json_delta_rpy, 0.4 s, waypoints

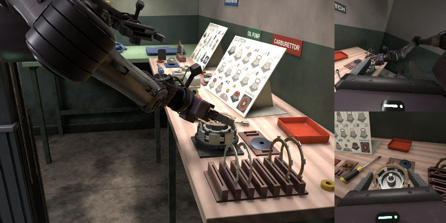R 525 -134 69, 80 33 -50, 38 -93 -1, 100. L 344 86 271, 27 -96 -7, -93 -28 25, 110. Base. Camera 284 -906 388, 12 93 -36, 99 -13 -1

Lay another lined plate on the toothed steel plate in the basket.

{"right": {"position": {"x": 1.4, "y": 0.2, "z": -16.1}, "rotation": {"roll": 0.2, "pitch": 0.2, "yaw": 0.0}, "grip": 1.00}, "left": {"position": {"x": 0.2, "y": 0.1, "z": 0.0}}, "base": {"forward": 0.1, "left": 0.1, "turn_left": 0.0}}
